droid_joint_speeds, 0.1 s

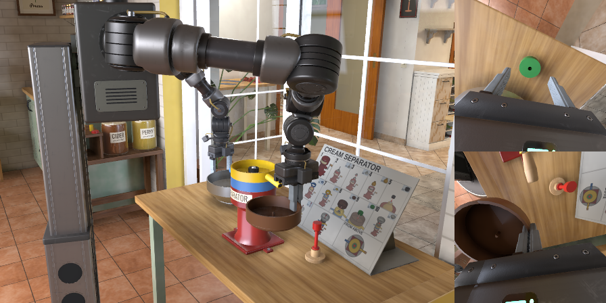R joints 86 28 -114 103 -65 -10 60, 477 -213 214, 1 0 -100, 97 24 1, 2. L joints 68 51 -124 63 -38 8 -133, 459 550 65, 0 0 -100, 89 45 0, 78. Torso joints 915. Base. Camera 28 -1229 678, 24 93 -28, 97 -25 0

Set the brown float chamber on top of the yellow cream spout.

[0.25, -0.19, 0.23, 0.15, -0.25, 0.24, 0.97, 1.00, -0.13, -0.09, 0.01, -0.15, 0.09, 0.04, 0.00, 0.29, 0.052, 0.000, 0.000, 0.00]
